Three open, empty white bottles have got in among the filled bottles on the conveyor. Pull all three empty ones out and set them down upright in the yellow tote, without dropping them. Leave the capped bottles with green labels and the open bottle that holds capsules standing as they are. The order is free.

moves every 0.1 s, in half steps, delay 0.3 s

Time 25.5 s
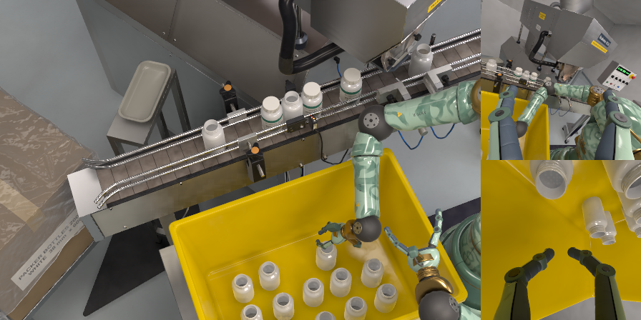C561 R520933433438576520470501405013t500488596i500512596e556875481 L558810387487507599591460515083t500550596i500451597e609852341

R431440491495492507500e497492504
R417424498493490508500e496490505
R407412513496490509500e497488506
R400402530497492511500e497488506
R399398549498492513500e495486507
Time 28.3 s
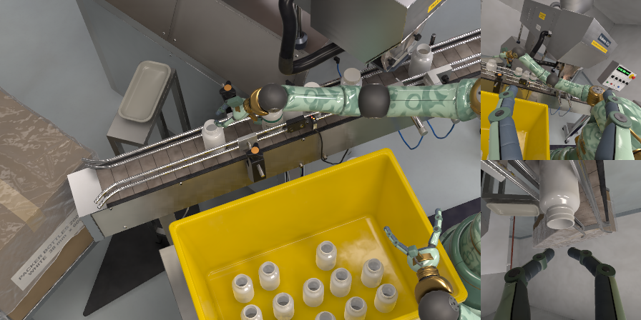C561 R460874489421560511486500401013t500488596i500512596e555868492 L558810388487507599591460515083t500550596i500451597e609852341

R500506500
R502506499i500511500
R503506501
R503504501
hold
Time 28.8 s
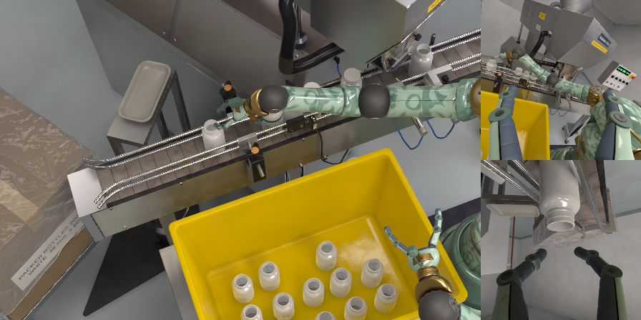C561 R460875489421560511486500401037t500475596i500523597e555868492 L558810388487507599591460515083t500550596i500451597e609852341

R502504499
R498514501
R496524500
R494526501
R494526501
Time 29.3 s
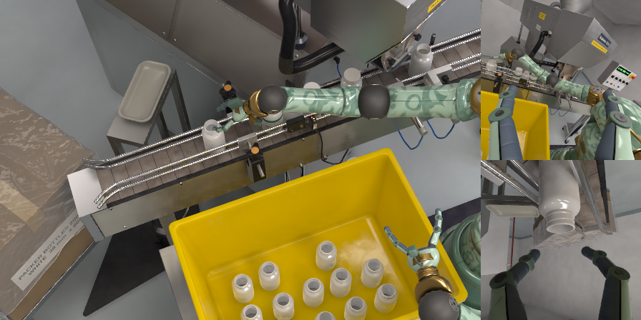C561 R459877489421560511486500401042t500473596i500526597e555868491 L558810388487507599591460515083t500550596i500451597e609852341

R494524501498498501500
R494524501
R498518501500500500500
R501510502
R503504501
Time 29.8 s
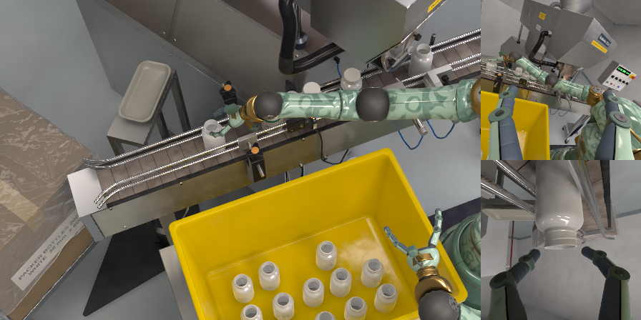C561 R456884490420560510487499401042t500473596i500526597e554867488 L558810388487507599591460515083t500550596i500451597e609852341

hold
hold
Rt500505500i500495500
hold
Rt500505500i500495500
Rt500505500i500495500
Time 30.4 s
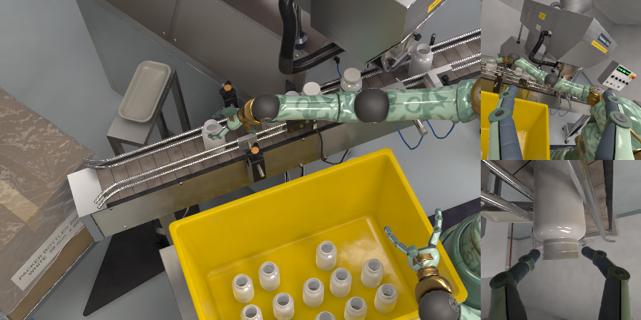C561 R455886490421560510487500401041t500474596i500526597e553866487 L558810388487507599591460515083t500550596i500451597e609852340

Rt500501500i500499500
Rt500505499i500493499
Rt500509497i500486496
Rt500509498
Rt500509498i500486496
hold
Ri500487497
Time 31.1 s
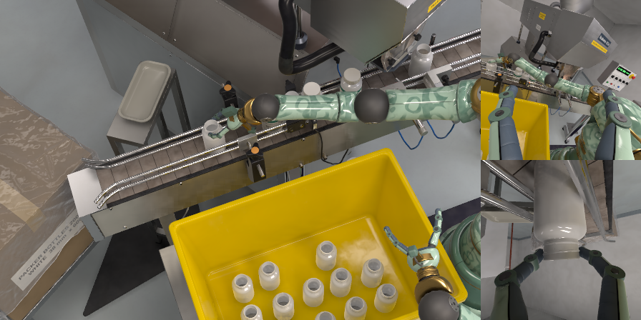C561 R456886490421560510487500401030t500479596i500521596e553866487 L558810388487507599591460515083t500550596i500451597e609852341

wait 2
Rt500505499i500493499
Rt500501500i500500501
Rt500498500i500502500
Rt500496500i500504500
Rt500495500i500504499
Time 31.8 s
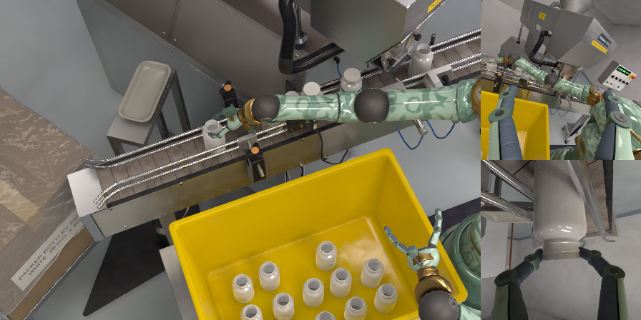C561 R456886490421560510487500401031t500479596i500521597e553866487 L558810388487507599591460515083t500550596i500451597e609852341

hold
Ri500502500
hold
R505502502500496500500
R505502502500488500500
R505500502500482500500
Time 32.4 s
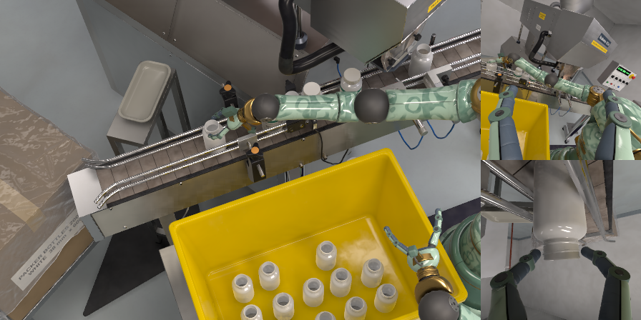C561 R456886490421560510487500401041t500473596i500526596e553866487 L558810388487507599591460515083t500550596i500451597e609852341

R505500502499480503500
R505500502499484503500
R505500502500492500500
hold
R504500500
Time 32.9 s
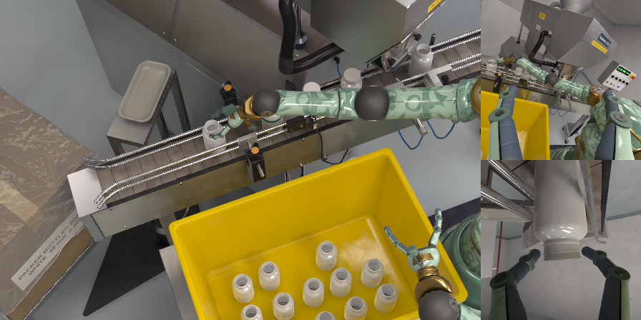C561 R456886490419559499500500400042t500473596i500526597e554866489 L558810388487507599591460515083t500550596i500451597e609852340

hold
hold
Rt500505500i500495500
hold
Rt500505500i500495500
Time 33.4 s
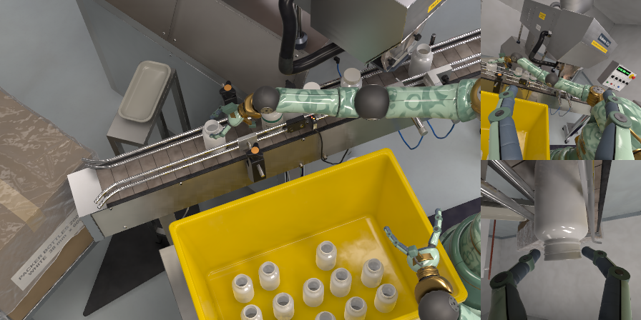C561 R456886490420560498502500400042t500473596i500526597e554866489 L558810388487507599591460515083t500550596i500451597e609852341

Rt500505500i500495500
Rt500505500i500495500
Rt500504499i500494499
Rt500507498i500487497
Rt500508497i500486496
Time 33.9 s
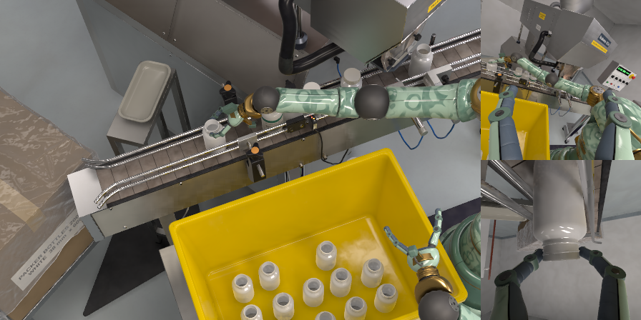C561 R456886490420560498502500400032t500479597i500522597e554866489 L558810388487507599591460515083t500550596i500451597e609852341

Rt500509497i500486496
Rt500507499i500491498
Rt500506499i500494499
Rt500500503i500502504
Rt500500503i500502504
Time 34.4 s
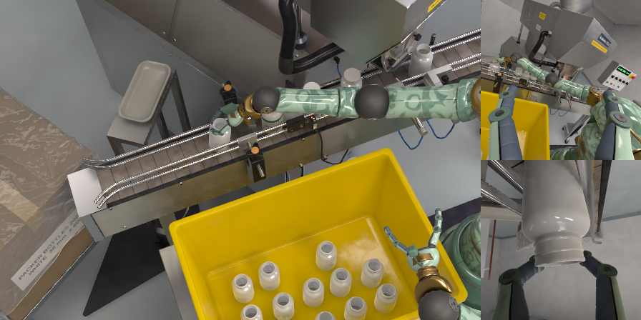C561 R456886490420560498502500400009t500488594i500508593e554866489 L558810388487507599591460515083t500550596i500451597e609852341

Rt500501502i500501503
Rt500504500i500496500
Rt500502500i500499500
Rt500485500i500516500
Rt500481500i500520500
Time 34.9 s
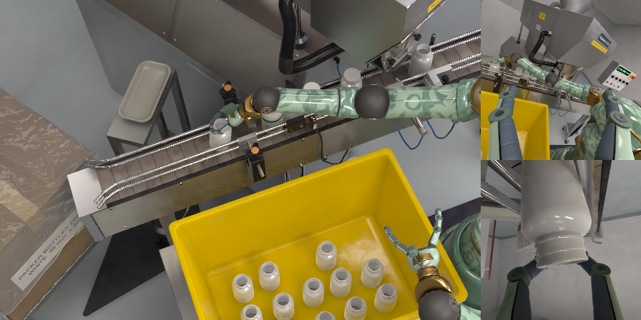C561 R456886490420560498502500400005t500491596i500508597e554866489 L558810388487507599591460515083t500550596i500451597e609852341

hold
hold
hold
hold
R505502497500510500500
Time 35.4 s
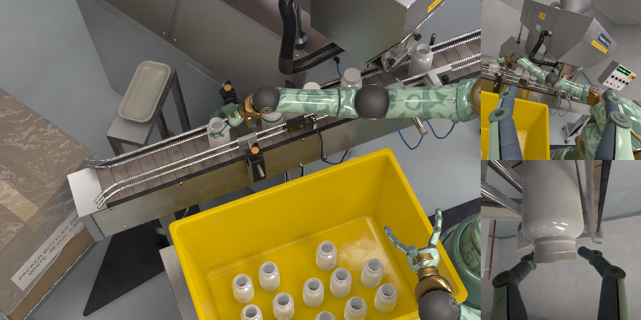C561 R456886490420560498502500400040t500474596i500525597e554866489 L558810388487507599591460515083t500550596i500451597e609852341

R504502495500526500500
R504500495500534500500
R506500494500536500500
R507500496501526502500
hold
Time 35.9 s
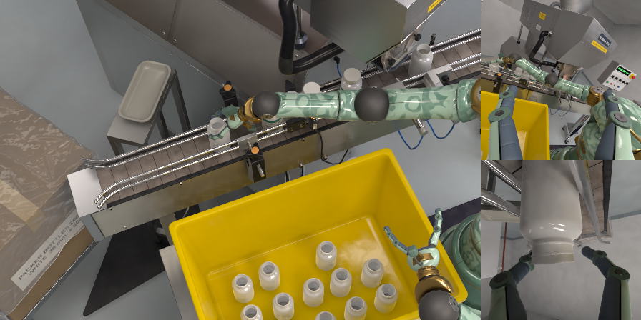C561 R455886490421560511486500401042t500473596i500526597e553866487 L558810388487507599591460515083t500550596i500451597e609852341

hold
hold
hold
R508500502500496500500
R511500503500492500500
R514502504500492500500
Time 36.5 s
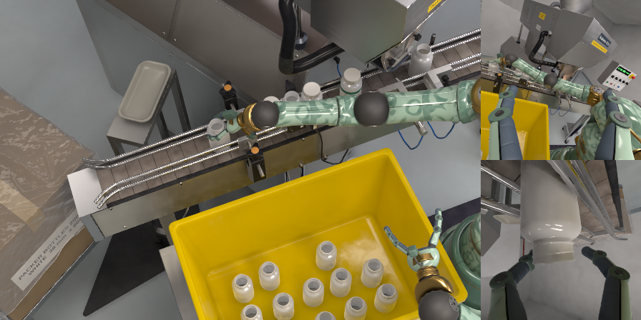C561 R456886489422559520475500403042t500473596i500526597e553866485 L558810388487507599591460515083t500550596i500451597e609852340

R515500506500490500500
R515500506500490500500
R514500504500492500500
hold
hold
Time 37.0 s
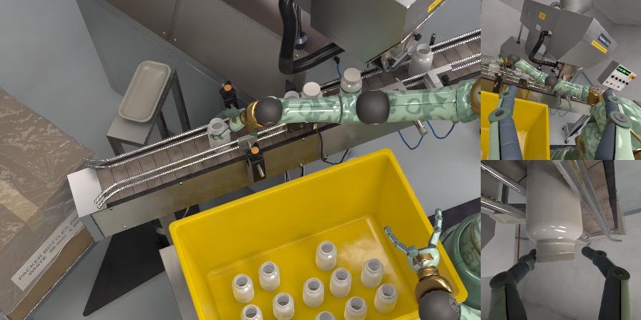C561 R458886490421559514482500402042t500473596i500526597e555870490 L558810387487507599591460515083t500550596i500451597e609852340

hold
Rt500505500i500495500
hold
Rt500505500i500495500
Rt500505500i500495500
Rt500501500i500495500
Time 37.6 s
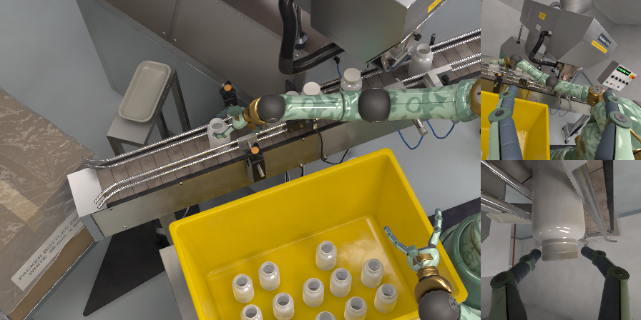C561 R459886491420559512485500401036t500476596i500523597e556871491 L558810388487507599591460515083t500550596i500451597e609852340

Rt500503499i500495499
Rt500507498i500489497
Rt500510498i500488497
Rt500510498i500488497
Rt500508499i500491498
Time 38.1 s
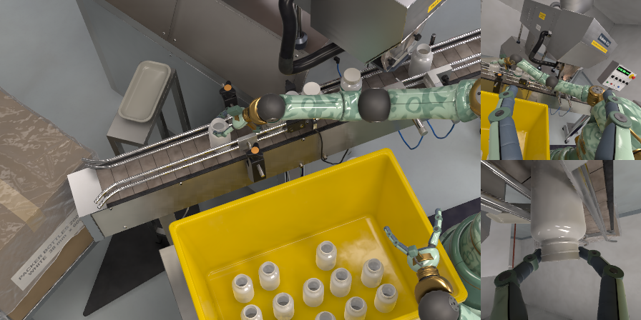C561 R459886491420559512485500401029t500479596i500520596e556871491 L558810388487507599591460515083t500550596i500451597e609852341

Rt500506499i500493498
Rt500506499i500494499
hold
Rt500502500i500500501
Rt500500501i500502502
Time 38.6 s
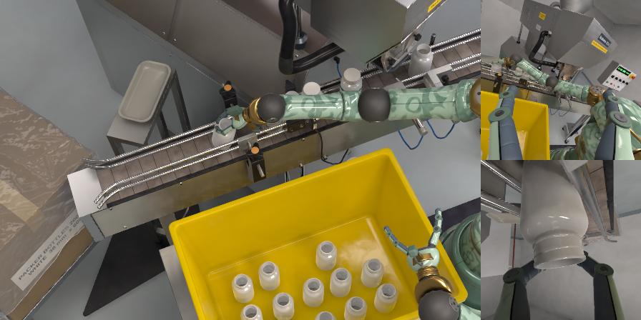C561 R459886491421559512485500401004t500491594i500505593e556871491 L558810388487507599591460515083t500550596i500451597e609852340

Rt500494502i500508503
Rt500487502i500516503
Rt500483501i500520502
hold
hold
hold
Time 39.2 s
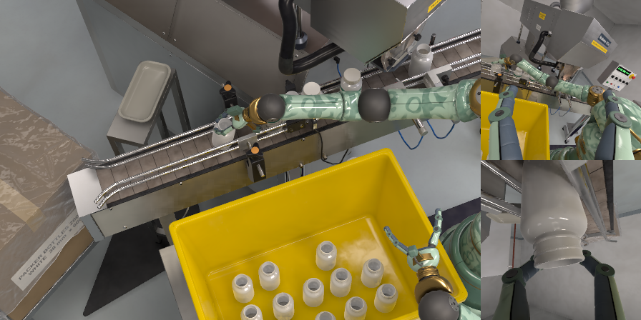C561 R459886491421559512485500401026t500480597i500517597e556871491 L558810387487507599591460515083t500550596i500451597e609852341

hold
R503496501
R504482500499502498500
R504470500498504497500
R505466502500506496500
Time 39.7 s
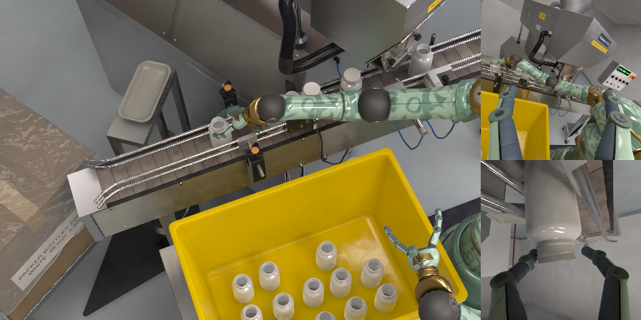C561 R459885491420559512485500401042t500473597i500526597e556871491 L558810388487507599591460515083t500550596i500451597e609852341

R507472501499506494500
R511482503498508492500
R513492507498510492500
R516498507498510492500
R517500509498508492500
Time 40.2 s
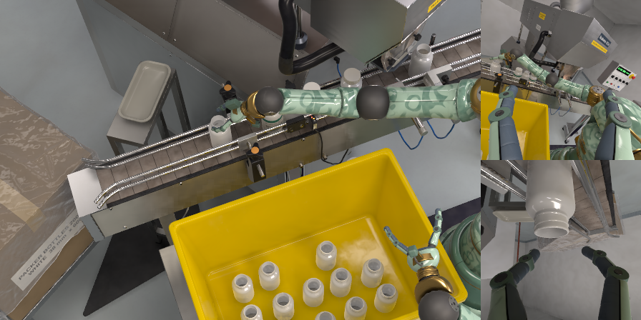C561 R459878491425564516479500402043t500473597i500527597e554866490 L558810388487507599591460515083t500550596i500451597e609852341

R517500511498508492500
R517502509498508492500
R512502505500504496500
hold
hold
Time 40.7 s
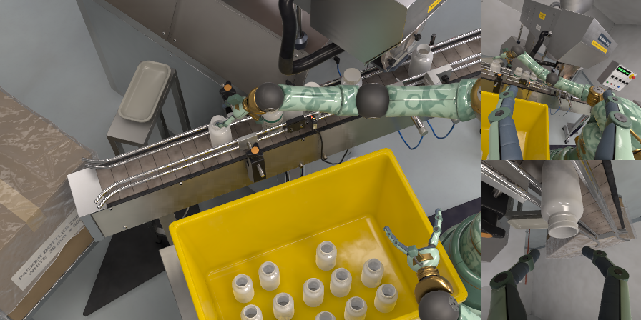C561 R463878494432570520471500404043t500473597i500527597e554865490 L558810388487507599591460515083t500550596i500451597e609852341

R502502503t500502500i500498500
R500504504t500512500i500488500
R498506505
R498504505t500512500i500488500
R499504507t500505499i500492498
R499506507t500503500i500496500
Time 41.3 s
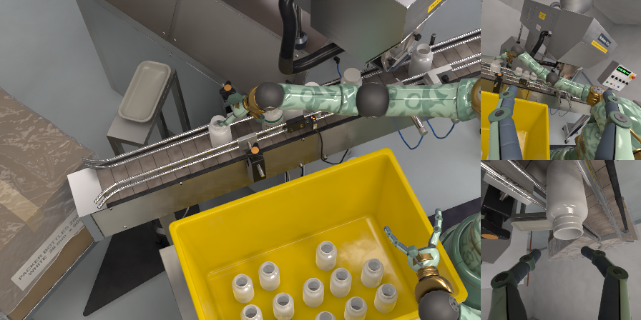C561 R462878494432570521471500404031t500479597i500521597e553864490 L558810388487507599591460515083t500550596i500451597e609852341

R500508504t500505499i500493498
R500508504t500501500i500500501
R502508503
R504510503i500502500
R504512503i500501500
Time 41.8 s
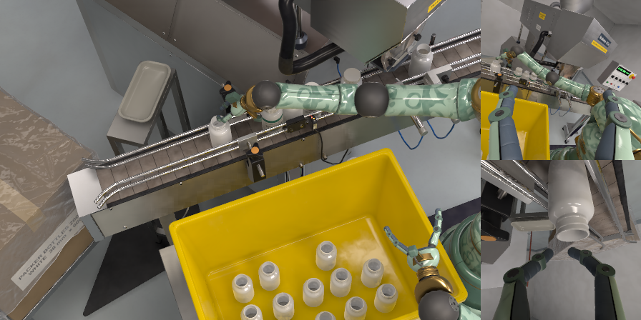C561 R461880496432570521471500404010t500489596i500510596e553862489 L558810388487507599591460515083t500550596i500451597e609852341

R504514503
R504516500
R504516500
R504514500
R506512499
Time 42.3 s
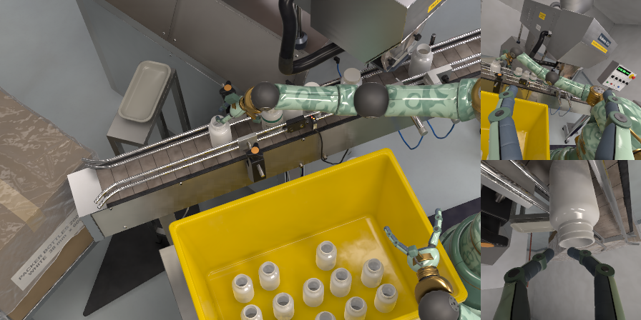C561 R460883497432570521471500404013t500488596i500512597e553863489 L558810388487507599591460515083t500550596i500451597e609852341

hold
R505502502
hold
hold
Rt500505500i500495500
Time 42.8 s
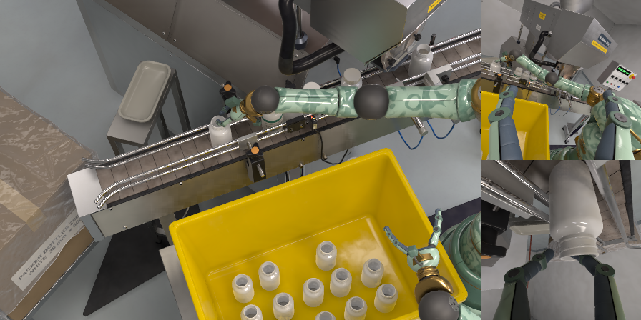C561 R460885497432570521471500404013t500488596i500512597e553864488 L558810388487507599591460515083t500550596i500451597e609852341

hold
Rt500505500i500495500
Rt500505500i500494500
Rt500505500i500494500
Rt500505500
